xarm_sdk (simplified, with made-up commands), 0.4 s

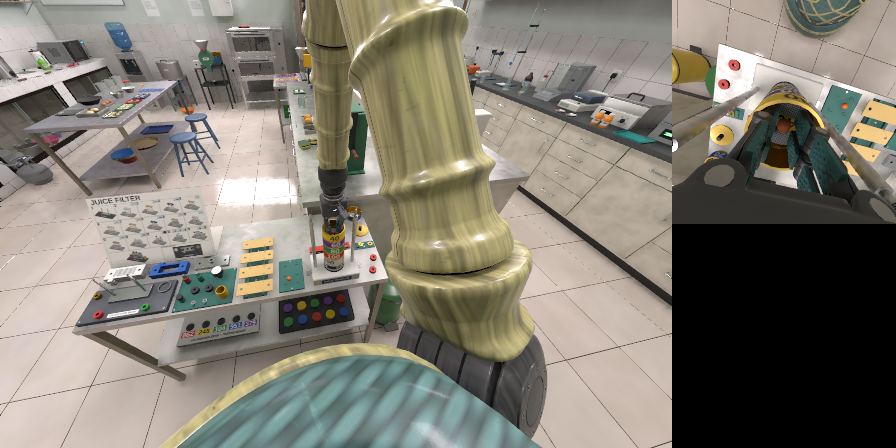R 537 -409 237, -1 0 -100, 50 87 0, 22. Base. Head -41 44. Camera 113 -54 803, 55 -47 -69, -65 -76 0
arm.set_servo_cartesian([536.6, -408.5, 237.4, -179.8, -0.3, 149.9])
arm.set_gripper_position(168)
base.move(0.0, 0.0, 0.0)
head.move(-40.7, 44.0)

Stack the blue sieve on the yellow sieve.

arm.set_servo_cartesian([535.8, -408.3, 250.0, -179.9, -0.3, 149.9])
arm.set_gripper_position(166)
